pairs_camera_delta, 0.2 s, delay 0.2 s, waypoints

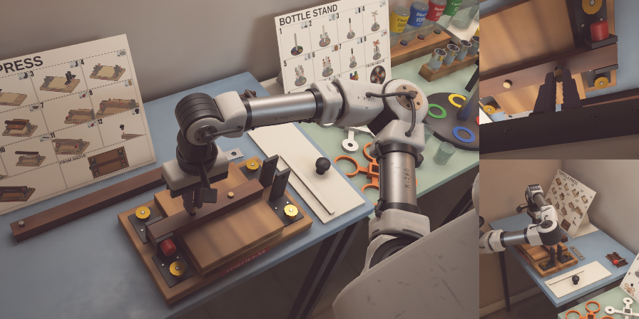R -90 84 906, -12 66 74, -86 31 -41, 11. Base. Camera 1666, 12 -66 -74

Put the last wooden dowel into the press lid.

position x=-1 y=+6 z=+7 rotation rx=+0.1 ry=-0.2 rz=-0.4 grip=-4 | base forward=+0 left=+0 turn_left=+0.0
